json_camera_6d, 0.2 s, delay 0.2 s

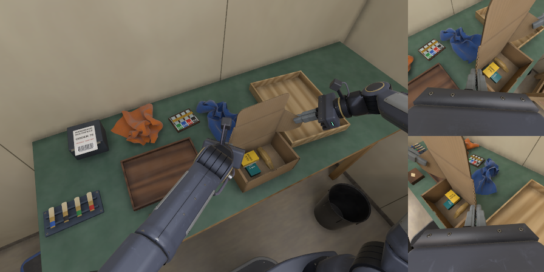R 319 -58 780, -72 21 66, 29 -78 55, 2. L 75 33 717, 25 -14 96, 93 30 -20, 2. Base. Camera 778, 1 -58 -82
{"right": {"position": [0.319, -0.058, 0.780], "rotation": [-0.633, -0.589, -0.502, 0.288, -0.782, 0.553], "gripper": 0.002}, "left": {"position": [0.075, 0.033, 0.717], "rotation": [0.261, -0.944, -0.202, 0.933, 0.300, -0.197], "gripper": 0.002}, "base": [0.000, 0.000, 0.000]}

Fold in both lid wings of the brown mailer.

{"right": {"position": [0.312, -0.046, 0.772], "rotation": [-0.542, -0.741, -0.395, 0.564, -0.670, 0.482], "gripper": 0.017}, "left": {"position": [0.089, 0.036, 0.715], "rotation": [0.047, -0.984, -0.170, 0.998, 0.051, -0.021], "gripper": 0.000}, "base": [0.000, 0.000, 0.000]}
